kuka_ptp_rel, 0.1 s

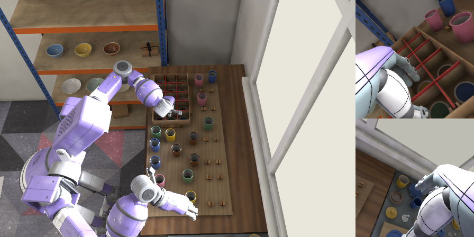R joints 131 42 -62 98 -107 102 -131, 555 -174 358, 0 0 -100, 100 0 0, 96, tips 15 -12 123, 21 106 124, 4 106 125, -13 107 122. L joints 116 78 -95 118 53 -112 128, 414 448 95, -1 9 -100, 3 -100 -9, 47, tips 15 -15 124, 24 -78 125, 6 -78 126, -10 -41 64. Torso joints 383. Base. Camera 632 -547 1506, -10 55 -83, 99 15 -2

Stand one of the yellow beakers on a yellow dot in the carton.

R: PTP_REL {A1 -0.35, A2 0.13, A3 -0.09, A4 0.28, A5 -0.08, A6 -0.18, A7 0.15}
L: PTP_REL {A1 0.65, A2 -1.29, A3 -0.80, A4 2.86, A5 -0.06, A6 0.06, A7 0.63}
L: GRIP(61.0)
SET_torso({t1 2.1})
